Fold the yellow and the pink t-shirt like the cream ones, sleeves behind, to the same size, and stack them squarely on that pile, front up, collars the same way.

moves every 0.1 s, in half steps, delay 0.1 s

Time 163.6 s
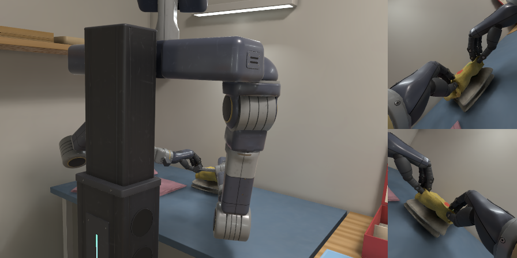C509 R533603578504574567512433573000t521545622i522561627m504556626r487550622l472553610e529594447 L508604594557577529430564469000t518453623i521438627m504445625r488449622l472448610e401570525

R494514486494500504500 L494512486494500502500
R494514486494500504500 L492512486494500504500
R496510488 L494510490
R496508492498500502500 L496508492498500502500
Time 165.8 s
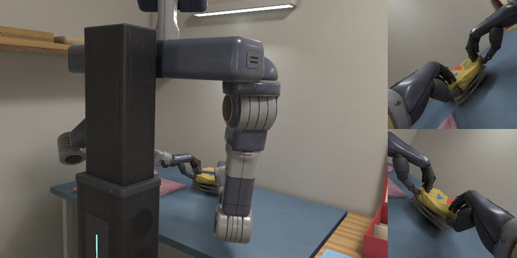C509 R532607575502577563514437576026t515527624i521567625m504568625r487565622l472567610e530594445 L507606592555579526428561466025t515473624i521433625m504433625r487434622l472433610e399567526

R500494500t500501500
R498494494l500501500 L498496494
R496496486 L492496490
R492496476 L482494484
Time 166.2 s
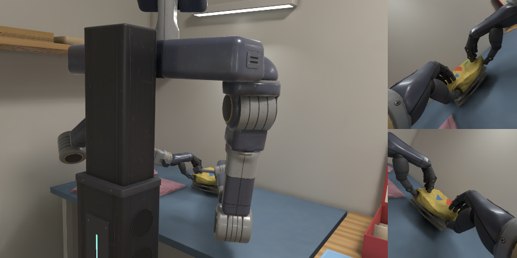C509 R532606575502577564514437576027t515526624i521568625m504568625r487568621l473570609e530594445 L506606591555579525428561466026t515474624i521432625m504433625r487432622l473431610e398567525

R488496468 L474494478
R490492466500502500500 L472494480
R500492470496504502500 L474492490498498502500
R504494480 L482492496e482476504
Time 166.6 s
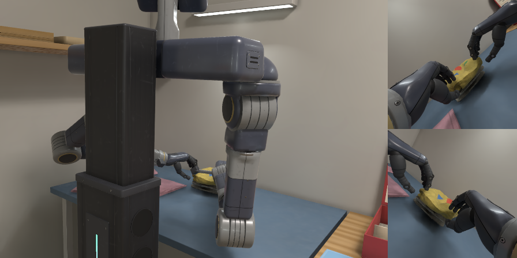C509 R530605569502578563515437576026t515526624i521568625m504568625r487568621l473570609e531595439 L501605588555579526428561466026t515474624i521432625m504433625r487432622l473431610e394565520

R502496490 L492496498e486474516
Le490472522
Le492474524
Le494476522
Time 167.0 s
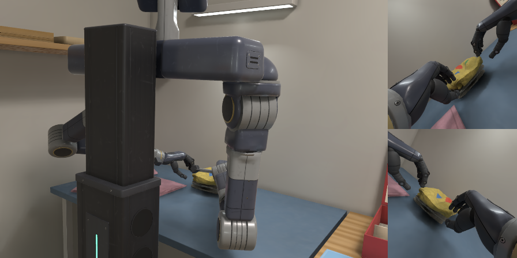C509 R531604567502578562516438577026t515526624i521568625m504568625r487568621l473570609e531595438 L499604588555580525428560465026t515474624i521432625m504433625r487432622l473431610e392559524

Le496478520
Le496480518
L500498498e496480518
Le498480518
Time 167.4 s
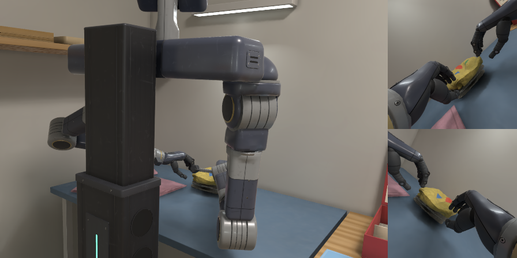C509 R531604567502578562516438577026t515526624i521568625m504568625r487568621l473570609e531595438 L499604588554580525428560465026t515474624i521432625m504433625r487432622l473431610e391554528

Le498480516
Le500482516
Le500482518
Le500480518
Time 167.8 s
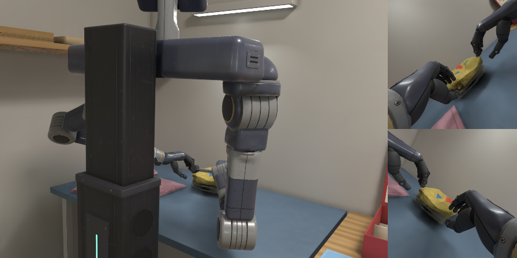C509 R531604567502578562516438577026t515526624i521568625m504568625r487568621l473570609e531595438 L499604588554580525428560465026t515474624i521432625m504433625r487432622l473431610e390550532

L500498498e502478520
R506496496498504502500t500492500i500507500m500507500r500508500l500507500 L498496502498496502500t500508500i500493500m500492500r500492500l500492500e500480516
R514490490490508504500t500490500i500509500m500509500r500509500l500509500 L490490508492490506500t500509500i500491500m500491500r500490500l500490500
R522480486486512504500m500508500r500508500l500508500 L484484512490486508500m500492500r500492500
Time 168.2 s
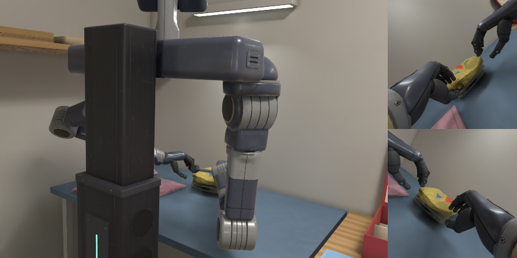C509 R532604567503580560518440578033t515523625i521571625m504571625r487572621l472574609e531595439 L498604589553581525428558462033t515477624i521429625m504429625r487428622l473426610e390545535

R526478486486512506500t500496500 L482480514490486508500t500504500
R528480486486512506500 L484480516488486506500
R528480488484514506500 L484482518488484508500
R526484490484514506500 L484482518490484508500
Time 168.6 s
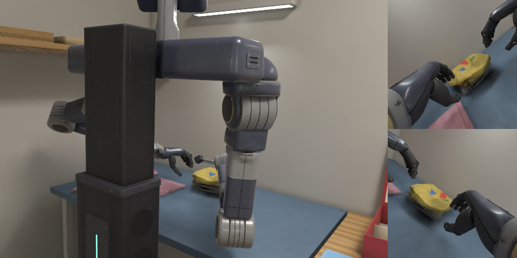C509 R538600563504586550528451582045t515517625i521577625m504577625r487577621l472579609e530594443 L494600593545586523430550449045t515483624i521423625m504423625r487423622l473421610e388541535

R526486494486512506500 L484486516490486508500
R526490498488512506500 L488488518488486508500
R528492506488512506500 L492490522488486508500
R530494512488512506500 L498492526488486508500
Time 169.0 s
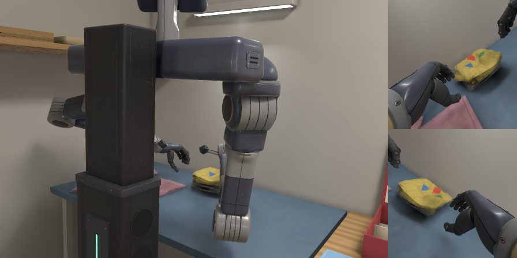C509 R543598563504591541538461584045t515517625i521577625m504577625r487577621l472579609e528593450 L491598597537591519434541437045t515483624i521423625m504423625r487423622l473421610e389537538

R534496518490512508500 L502494534488486510500
R538496524490512508500 L508496540488486510500
R540496530490512506500 L512494544490486508500
R538494532490512506500 L514494544490488506500
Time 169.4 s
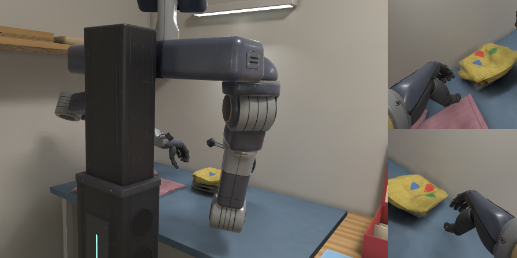C509 R551597568502595532548471583045t515517625i521577625m504577625r487577621l472579609e527590461 L491597605529595514438530427045t515483624i521423625m504423625r487423622l473421610e394532547

R534496530492510506500 L516496540490488506500
R530496524494508504500 L514496534492490506500
R522496518494506502500 L510496524496494504500
R514498510 L506496514498496502500
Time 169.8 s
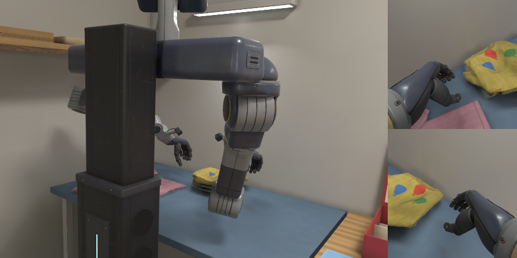C509 R558597574501597526555478581045t515517625i521577625m504577625r487577621l472579609e527585471 L494597614524597509443521420045t515483624i521423625m504423625r487423622l473421610e401527555

L502498504
R500498498
R500498498
hold
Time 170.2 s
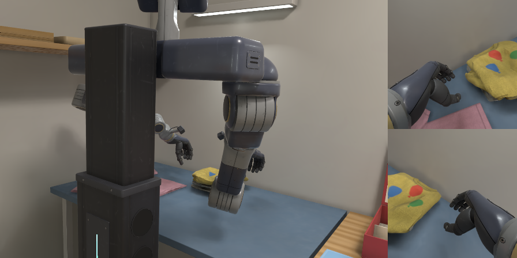C509 R559597576501597525555479581045t515517625i521577625m504577625r487577621l472579609e527585472 L495597616523597509444520419045t515483624i521423625m504423625r487423622l473421610e402527555

hold
L502498498
L504498496
L504498494
hold
